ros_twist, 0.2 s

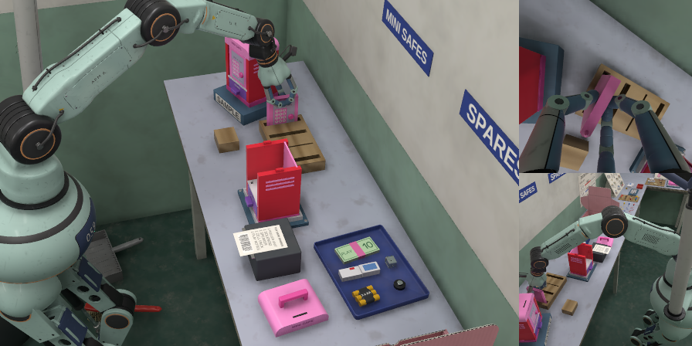R 543 464 915, 33 10 -94, 32 -95 1, 8, tips 0 -19 146, 3 6 144, -7 7 142. Base. Camera 561 -1177 2057, -4 75 -65, 100 6 0

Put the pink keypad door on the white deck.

twist: {linear: {x: 0.000, y: 0.001, z: 0.087}, angular: {x: 0.00, y: 0.00, z: 0.00}}
gripper: {position: 0.037}
thumb: {thumb_x: 0.000, thumb_y: 0.027, thumb_z: -0.029}
index: {index_x: -0.011, index_y: -0.012, index_z: -0.020}
middle: {middle_x: 0.020, middle_y: -0.014, middle_z: -0.025}
cmd_vel: {linear: {x: 0.000, y: 0.000}, angular: {z: 0.00}}
